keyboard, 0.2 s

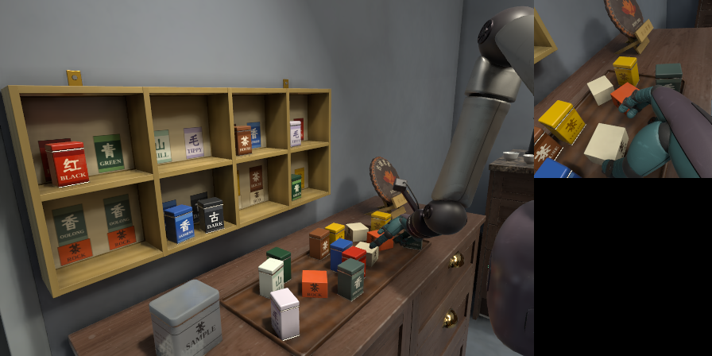R 290 363 799, -59 68 43, 59 0 81, 70, tips 15 4 124, 24 89 126, 6 89 125, -10 40 66, -21 39 60. Base. Camera 1241, -1 22 97, 100 4 0

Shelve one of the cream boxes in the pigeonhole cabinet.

> f1 x1
